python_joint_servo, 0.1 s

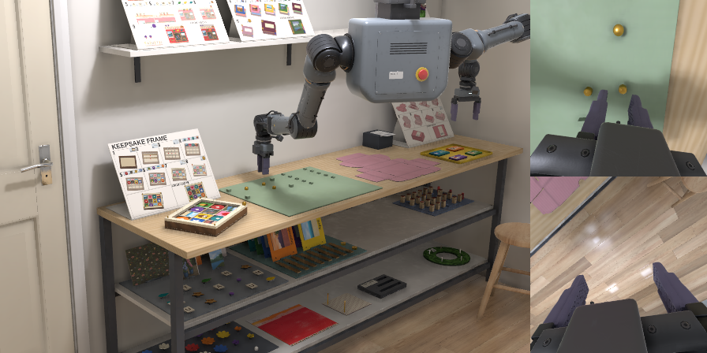R joints -36 106 15 102 -66 9 111, 389 -533 304, 0 0 -100, 0 -100 0, 94. L joints 27 1 4 58 21 -86 76, 572 303 76, -1 0 -100, 98 19 -1, 32. Torso joints 668. Base. Camera -2229 1108 908, 92 -27 -28, -28 -96 1
right.servo_j([-0.626, 1.857, 0.270, 1.777, -1.159, 0.150, 1.935])
right.gripper.move(0.094)
left.servo_j([0.475, 0.011, 0.071, 1.017, 0.359, -1.497, 1.334])
left.gripper.move(0.032)
torso.move(0.668)
base.move(0.000, 0.000, 0.000)

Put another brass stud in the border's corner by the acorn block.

right.servo_j([-0.626, 1.855, 0.270, 1.777, -1.159, 0.150, 1.935])
left.servo_j([0.526, -0.006, 0.099, 0.887, 0.337, -1.403, 1.343])
